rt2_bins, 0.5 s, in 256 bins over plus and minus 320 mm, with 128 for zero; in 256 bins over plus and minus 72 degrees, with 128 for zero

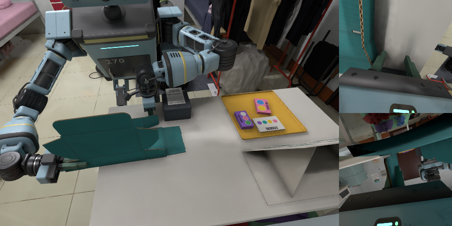R 634 -138 45, -3 97 -23, -100 -2 5, 3. L 420 107 28, -1 0 -100, -100 -1 1, 50. Base. Camera 960 132 586, -69 7 -72, 13 99 -3

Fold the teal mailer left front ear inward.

0 128 128 128 128 128 128 255 145 135 128 128 128 128 90 128 128 128
